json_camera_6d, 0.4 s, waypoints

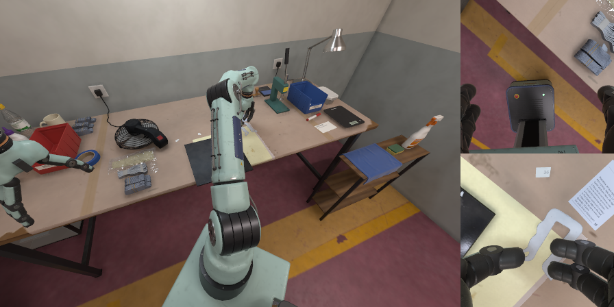R 88 -194 1047, -1 68 74, 55 -61 57, 27, tips 0 -26 159, 15 24 160, -15 24 160. L -503 108 493, 0 67 74, 41 -67 61, 152, tips 0 92 177, 15 -91 178, -15 -91 178. Camera 704, 0 -67 -74
{"right": {"position": [0.088, -0.194, 1.047], "rotation": [-0.835, -0.411, 0.367, 0.551, -0.610, 0.570], "gripper": 0.027, "thumb": [0.000, -0.026, 0.159], "index": [0.015, 0.024, 0.160], "middle": [-0.015, 0.024, 0.160]}, "left": {"position": [-0.503, 0.108, 0.493], "rotation": [-0.912, -0.303, 0.276, 0.410, -0.674, 0.615], "gripper": 0.152, "thumb": [0.000, 0.092, 0.177], "index": [0.015, -0.091, 0.178], "middle": [-0.015, -0.091, 0.178]}}

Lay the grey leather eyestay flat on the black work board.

{"right": {"position": [0.087, -0.192, 1.059], "rotation": [-0.477, -0.649, 0.593, 0.879, -0.342, 0.332], "gripper": 0.027, "thumb": [0.000, -0.026, 0.159], "index": [0.015, 0.024, 0.160], "middle": [-0.015, 0.024, 0.161]}, "left": {"position": [-0.503, 0.108, 0.493], "rotation": [-0.912, -0.303, 0.276, 0.410, -0.674, 0.615], "gripper": 0.152, "thumb": [0.000, 0.092, 0.177], "index": [0.015, -0.091, 0.178], "middle": [-0.015, -0.091, 0.178]}}
